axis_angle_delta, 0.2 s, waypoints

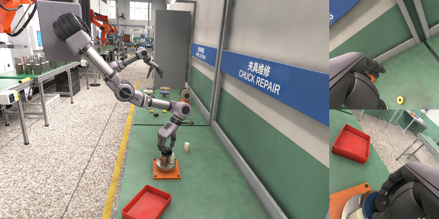R 456 -329 126, 0 0 -100, -94 -33 0, 30, tips 15 24 125, 22 69 126, 5 68 126, -11 40 66, -27 37 60. L 592 425 351, 0 0 -100, -100 0 0, 96, tips 15 12 123, 26 -105 124, 5 -106 125, -16 -106 122, -40 -102 103. Base. Camera 124 -1228 685, 31 89 -34, 95 -31 4

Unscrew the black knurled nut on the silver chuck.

right position: 0.0 0.1 0.1; rotation: 0.00 0.00 1.00 1.0; gripper: 1.3; thumb: 0.1 1.8 -0.5; index: -0.1 -0.9 -0.2; middle: 0.0 -0.9 -0.3; ring: 0.0 0.0 -0.2; little: 0.0 0.0 -0.2
base: 0.0 0.0 0.0
